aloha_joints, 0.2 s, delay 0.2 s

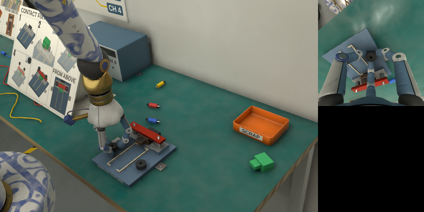R joints 1 33 4 126 -6 21 -21, 421 22 31, 0 0 -100, 87 50 0, 27, tips 0 -22 147, 19 11 147, -18 10 147. Torso joints 526. Base. Camera 8 -615 651, 57 60 -57, 67 -73 -11
[0.010, 0.568, 0.077, 2.206, -0.103, 0.374, -0.368, 0.19, 0.000, -0.022, 0.147, 0.019, 0.011, 0.147, -0.018, 0.010, 0.147, 0.526, 0.000, 0.000, 0.000]

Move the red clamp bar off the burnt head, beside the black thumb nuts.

[0.001, 0.517, 0.039, 2.063, -0.029, 0.564, -0.237, 0.32, 0.000, -0.031, 0.146, 0.027, 0.015, 0.147, -0.027, 0.015, 0.147, 0.526, 0.000, 0.000, 0.000]
